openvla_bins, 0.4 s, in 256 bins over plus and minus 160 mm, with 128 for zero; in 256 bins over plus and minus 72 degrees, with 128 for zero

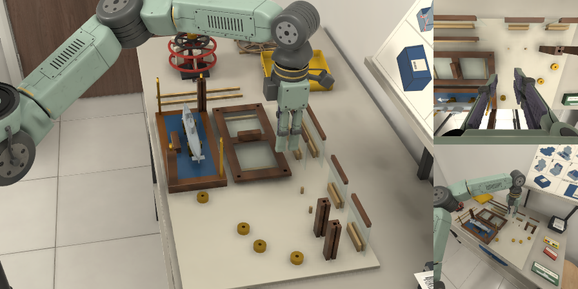R 135 -17 1179, -1 78 62, 18 61 -77, 32. Base. Camera 891, 0 -78 -62

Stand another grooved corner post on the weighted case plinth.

170 183 84 128 128 128 68 128 128 128
